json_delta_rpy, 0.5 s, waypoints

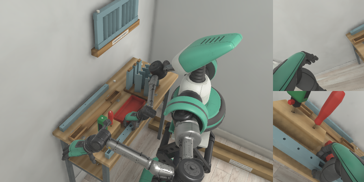R 328 31 33, 1 0 -100, 98 -21 1, 23, tips 15 27 124, 24 65 125, 7 65 125, -10 40 63, -21 39 57. L 399 483 320, 1 -1 -100, -100 -1 -1, 96, tips 15 12 123, 21 -106 124, 4 -106 125, -13 -107 122, -28 -104 102. Base. Camera 30 1022 1291, 20 -71 -68, -95 -32 6

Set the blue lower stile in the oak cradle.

{"right": {"position": {"x": 7.2, "y": -0.1, "z": 118.1}, "rotation": {"roll": 0.4, "pitch": 2.2, "yaw": 0.0}, "grip": 0.09, "thumb": {"thumb_x": 1.6, "thumb_y": 18.2, "thumb_z": -5.5}, "index": {"index_x": -1.0, "index_y": -8.0, "index_z": -2.2}, "middle": {"middle_x": -0.4, "middle_y": -9.8, "middle_z": -3.8}, "ring": {"ring_x": -0.1, "ring_y": 0.0, "ring_z": -4.9}, "little": {"little_x": 0.2, "little_y": 0.6, "little_z": -3.6}}, "left": {"position": {"x": -0.2, "y": -0.1, "z": 0.2}}}
